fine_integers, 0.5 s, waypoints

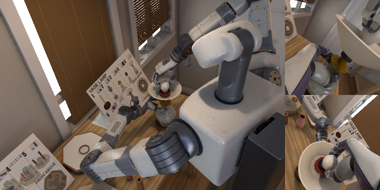R 450 -96 298, 0 0 -100, 55 84 0, 36, tips 13 20 124, 23 72 125, 6 71 124, -10 42 57, -22 41 51. L 452 -93 158, -60 -74 -31, -77 63 0, 36, tips 15 -20 124, 24 -69 126, 6 -73 126, -10 -43 56, -22 -42 51. Base. Camera -247 485 1066, 62 -40 -67, -61 -79 -9
44982,-9645,29774,8987,30098,-13,3623,1342,2049,12413,2333,7210,12509,556,7133,12429,-986,4167,5654,-2180,4141,5102,45201,-9299,15757,8232,-17475,6031,3557,1477,-2038,12412,2424,-6932,12565,636,-7257,12559,-973,-4326,5589,-2209,-4186,5050,0,0,0

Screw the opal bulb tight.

45061,-9601,29613,16669,26550,7,2151,1697,4446,11785,2227,6148,12294,545,6274,12190,-995,4188,5636,-2110,4067,5160,45299,-9323,15666,8285,-17497,5990,2137,1893,-4544,11723,2244,-5723,12241,604,-5889,12088,-982,-4345,5586,-2146,-4105,5098,-21,35,7
